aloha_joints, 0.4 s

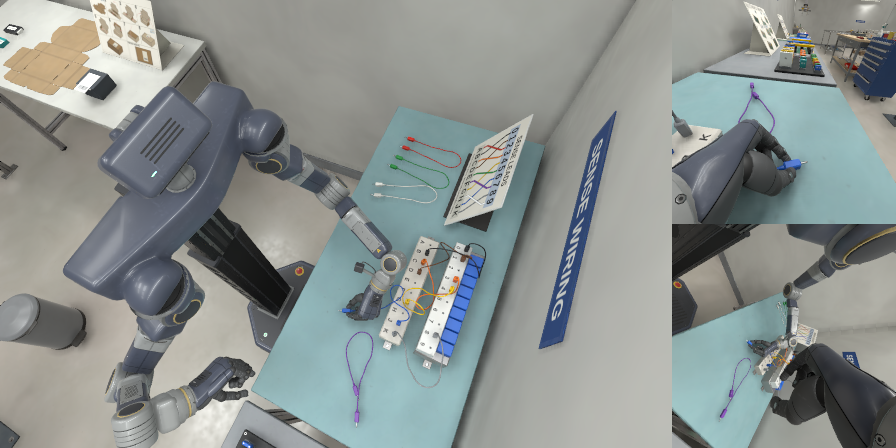R joints 106 56 -51 122 120 -107 -89, 281 -303 347, 56 10 -82, -18 98 0, 14, tips 15 26 124, 15 68 125, 6 43 74, -10 40 66, -22 39 59. L joints 30 28 -62 65 -102 77 140, 370 -5 19, -58 -26 -77, -41 91 0, 1, tips 16 -34 124, 16 -55 126, 7 -44 65, -10 -41 58, -21 -40 53. Torso joints 736. Base. Camera 574 -203 1222, -29 35 -89, 89 44 -12
[0.517, 0.482, -1.083, 1.127, -1.781, 1.339, 2.452, 0.01, 0.016, -0.034, 0.124, 0.016, -0.055, 0.126, 0.007, -0.044, 0.065, -0.010, -0.041, 0.058, -0.021, -0.040, 0.053, 1.856, 0.985, -0.885, 2.131, 2.097, -1.859, -1.560, 0.15, 0.015, 0.026, 0.124, 0.015, 0.068, 0.125, 0.006, 0.043, 0.074, -0.010, 0.040, 0.066, -0.022, 0.039, 0.059, 0.736, 0.000, 0.000, 0.000]

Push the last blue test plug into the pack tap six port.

[0.655, 0.523, -1.087, 1.398, -1.842, 1.437, 2.507, 0.00, 0.019, -0.054, 0.116, 0.020, -0.034, 0.116, 0.007, -0.045, 0.063, -0.011, -0.043, 0.056, -0.021, -0.042, 0.051, 1.856, 0.985, -0.885, 2.132, 2.097, -1.859, -1.559, 0.15, 0.015, 0.026, 0.124, 0.015, 0.068, 0.125, 0.006, 0.043, 0.074, -0.010, 0.040, 0.066, -0.021, 0.039, 0.059, 0.736, 0.000, 0.000, 0.000]
